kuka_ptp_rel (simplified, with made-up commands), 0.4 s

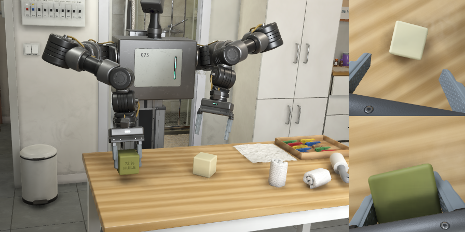R joints 103 30 -114 100 -63 -11 159, 607 -231 889, 34 0 -94, 1 -100 0, 66. L joints 112 19 -113 103 -55 4 132, 568 80 965, 24 -24 -94, -69 -73 0, 100. Torso joints 685. Camera 1829 -498 1403, -91 31 -26, 31 95 5

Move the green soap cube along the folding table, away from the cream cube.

R: PTP_REL {A1 -3.14, A2 -0.18, A3 -0.47, A4 -1.21, A5 1.85, A6 -2.46, A7 -1.22}
R: GRIP(55.8)
L: PTP_REL {A1 0.02, A2 0.06, A3 0.01, A4 0.10, A5 0.00, A6 -0.04, A7 0.03}
